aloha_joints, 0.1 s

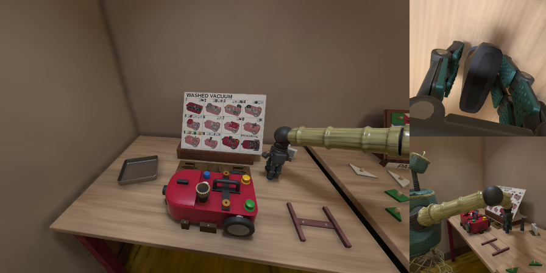R joints 113 31 54 94 -71 -66 -49, 799 -128 48, 1 1 -100, 98 21 1, 49. Torso joints 589. Base. Camera 135 29 624, 81 28 -52, 33 -94 0
[1.967, 0.542, 0.951, 1.646, -1.237, -1.154, -0.857, 0.44, 0.589, 0.000, 0.000, 0.000]

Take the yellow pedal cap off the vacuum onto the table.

[1.999, 0.545, 0.955, 1.652, -1.214, -1.176, -0.862, 0.43, 0.589, 0.000, 0.000, 0.000]
